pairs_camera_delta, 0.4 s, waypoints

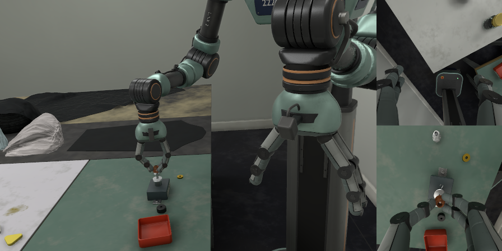R -99 123 1070, 9 94 33, 99 -13 10, 10, tips 0 -14 145, 12 13 146, -12 12 147. L 166 89 513, 8 94 33, -80 -14 58, 126, tips 0 75 145, 12 -74 147, -12 -74 147. Camera 557, -8 -94 -33

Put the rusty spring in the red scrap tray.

R: position x=-1 y=-12 z=-12 rotation rx=+0.1 ry=+1.0 rz=+0.3 grip=-10 thumb thumb_x=+0 thumb_y=+7 thumb_z=-2 index index_x=+0 index_y=-4 index_z=-1 middle middle_x=+0 middle_y=-6 middle_z=-2 | L: position x=+0 y=+0 z=+0
